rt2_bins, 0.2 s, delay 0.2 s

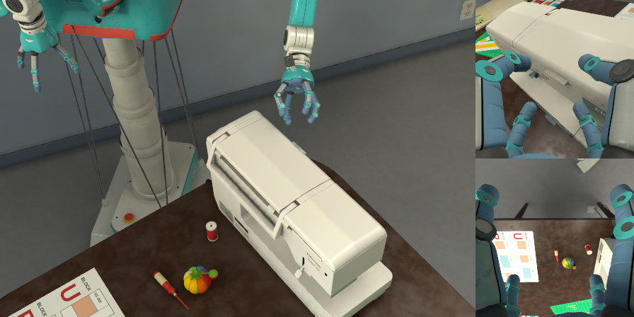R 419 8 482, 0 0 -100, 0 100 0, 126, tips 0 -73 123, 72 0 123, 0 72 123, -72 0 123. L 366 608 344, 93 11 -34, 27 -84 47, 65, tips 0 40 123, 39 0 123, 0 -39 123, -39 0 123. Camera 1532 758 1595, -62 -17 -77, -19 98 -6

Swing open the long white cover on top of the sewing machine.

0 128 128 128 128 128 128 0 128 128 128 128 128 128 128 128 128 128 128 128 142 140 115 128 128 129 121 128 128 128 128 128 128 128 128 128 128 128 128
